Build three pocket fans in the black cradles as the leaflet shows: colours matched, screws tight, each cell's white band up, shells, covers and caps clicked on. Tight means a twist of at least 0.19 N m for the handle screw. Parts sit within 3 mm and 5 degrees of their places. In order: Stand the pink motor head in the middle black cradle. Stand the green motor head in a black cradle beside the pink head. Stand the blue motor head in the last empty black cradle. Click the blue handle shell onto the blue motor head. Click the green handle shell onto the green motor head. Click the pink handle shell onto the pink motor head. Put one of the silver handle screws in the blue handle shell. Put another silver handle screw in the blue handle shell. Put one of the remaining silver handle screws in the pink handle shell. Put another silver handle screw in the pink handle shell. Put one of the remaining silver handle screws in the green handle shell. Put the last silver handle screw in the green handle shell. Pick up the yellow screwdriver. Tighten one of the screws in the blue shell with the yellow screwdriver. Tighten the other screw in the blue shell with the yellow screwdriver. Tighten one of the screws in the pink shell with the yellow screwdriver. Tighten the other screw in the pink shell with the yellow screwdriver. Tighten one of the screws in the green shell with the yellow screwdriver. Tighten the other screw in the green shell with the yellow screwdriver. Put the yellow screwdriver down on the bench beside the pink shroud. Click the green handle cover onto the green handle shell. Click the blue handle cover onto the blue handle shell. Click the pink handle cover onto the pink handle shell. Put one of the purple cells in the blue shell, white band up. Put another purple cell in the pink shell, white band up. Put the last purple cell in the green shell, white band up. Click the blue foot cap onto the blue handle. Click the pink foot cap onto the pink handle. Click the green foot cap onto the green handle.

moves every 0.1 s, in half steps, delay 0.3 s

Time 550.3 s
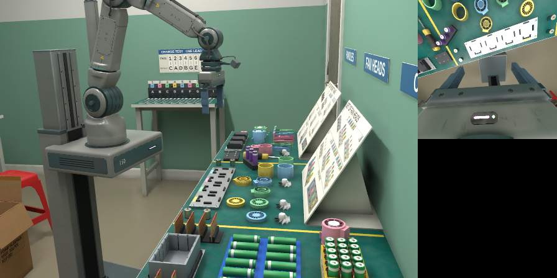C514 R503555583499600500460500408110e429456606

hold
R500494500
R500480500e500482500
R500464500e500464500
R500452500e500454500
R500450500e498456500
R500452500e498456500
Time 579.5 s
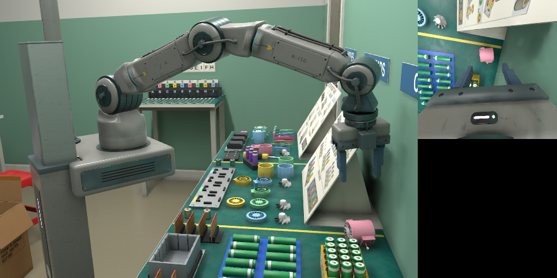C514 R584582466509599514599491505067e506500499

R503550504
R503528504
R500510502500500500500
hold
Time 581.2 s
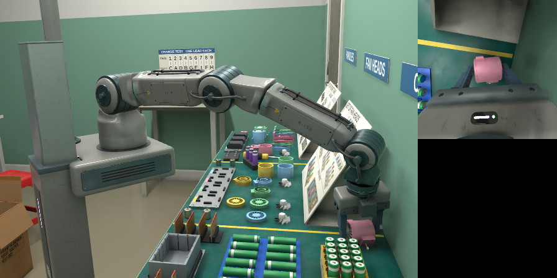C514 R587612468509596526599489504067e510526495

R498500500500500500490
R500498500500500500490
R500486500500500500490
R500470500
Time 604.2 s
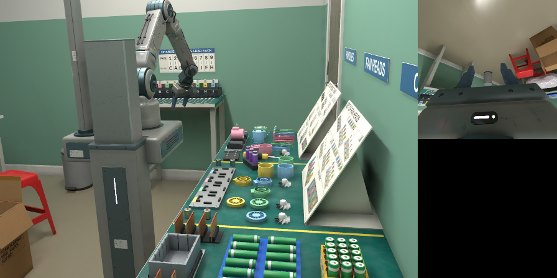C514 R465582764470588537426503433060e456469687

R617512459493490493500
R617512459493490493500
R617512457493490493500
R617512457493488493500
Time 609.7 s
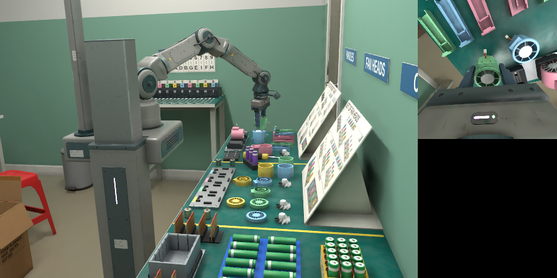C514 R561596730504599515446515418053e492493686

R464440448514518456500
R457462435505518453500
R455478426493514452500
R457488421483512452500
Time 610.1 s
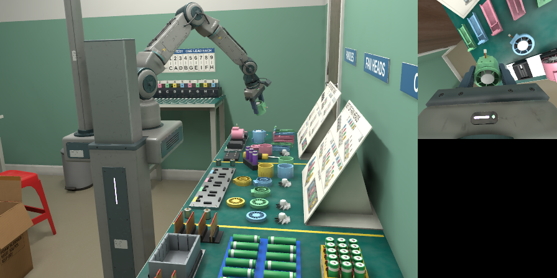C514 R557580724534589531446545429053e480469675

R455494426475510451500
R456496430469510450500e418506552
R458494429465508450500e422520560
R459494427459506453500
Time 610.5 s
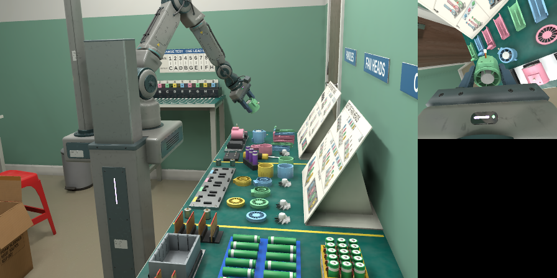C514 R548576709565574520458556429053e467460673

R458496431455504456500
R459500435452502458500
R459508437448500461500
R462518443447500465500
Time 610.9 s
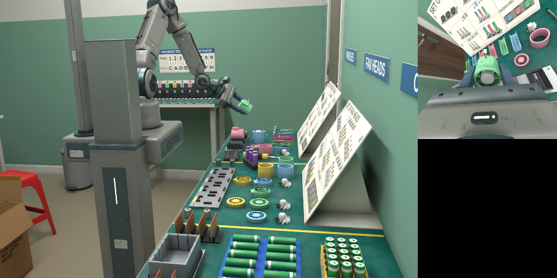C514 R539574694586551500473546415053e451465684

R472536458447502467500
R484554472451502471500
R494564487462502477500
R501562494473504482500
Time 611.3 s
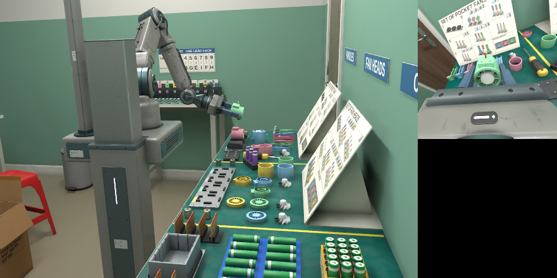C514 R531578683596524486482518403053e440483700

R508558497484502490500
R512550498
R510530499500500500500
R504512499
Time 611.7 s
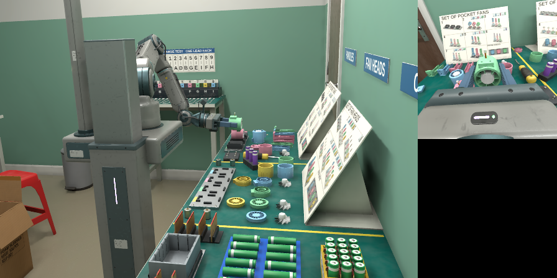C514 R531590681598507481481499402053e437508711

hold
hold
R491514493
R484530486500502500500
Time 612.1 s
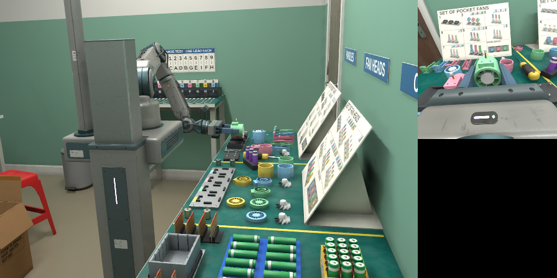C514 R532594680598507481481499402053e439513712

R484538486498502500500
R491536493
R497530496
R500522498
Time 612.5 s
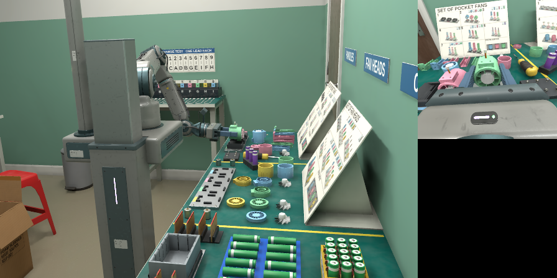C514 R530599678598507480480499402053e438517713

R498516500
hold
hold
R498504500500500502517
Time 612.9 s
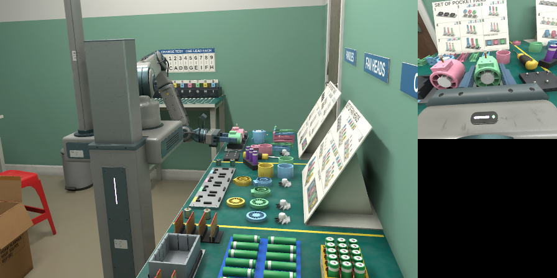C514 R530604678598507480480498402053e439522714

hold
hold
hold
hold
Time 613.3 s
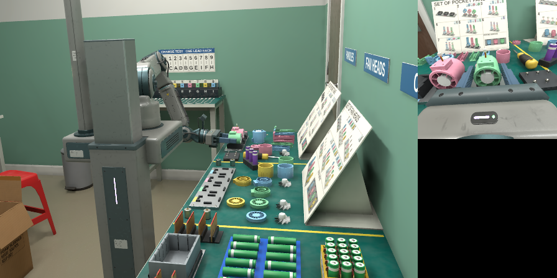C514 R529605678598507480480498402070e439522714

hold
R477494505
R453486509
R437472513
R441458512
R461446508
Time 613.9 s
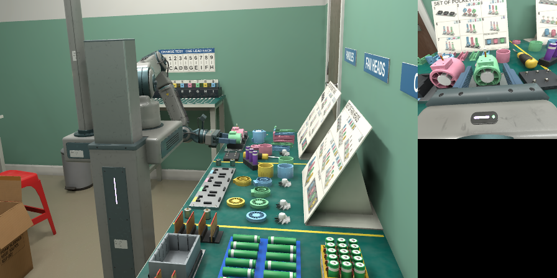C514 R526604679598508480480498402070e435520714

R482438503
R498442500
R500454500
R500474500
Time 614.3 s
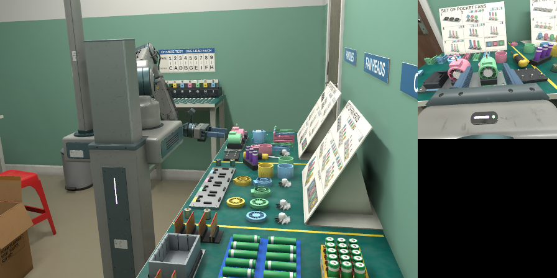C514 R516594681598508480480498402070e429507711

R500490500
hold
hold
B503500500
